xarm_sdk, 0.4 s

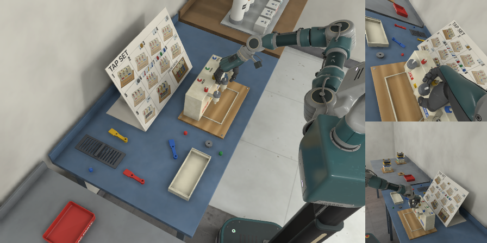R 317 -546 983, 0 0 -100, 96 28 0, 40, tips 15 20 124, 24 75 125, 7 74 125, -10 40 61, -22 40 55. Base. Camera 468 510 2042, 1 -60 -80, -99 -11 7
arm.set_servo_cartesian([316.7, -546.5, 983.2, -180.0, -0.2, 106.2])
arm.set_gripper_position(350)
arm.move_thumb(15.1, 19.9, 124.2)
arm.move_index(23.6, 74.5, 125.4)
arm.move_middle(6.5, 74.3, 125.0)
arm.move_ring(-9.7, 39.8, 60.9)
arm.move_little(-21.9, 39.5, 55.1)
base.move(0.0, 0.0, 0.0)

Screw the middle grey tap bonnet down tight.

arm.set_servo_cartesian([318.2, -546.3, 983.6, -179.9, -0.3, 152.7])
arm.set_gripper_position(345)
arm.move_thumb(15.2, 19.9, 124.2)
arm.move_index(23.8, 73.4, 125.4)
arm.move_middle(6.5, 73.4, 125.1)
arm.move_ring(-9.7, 40.2, 63.8)
arm.move_little(-20.9, 39.3, 57.9)
base.move(0.1, 0.1, 0.0)
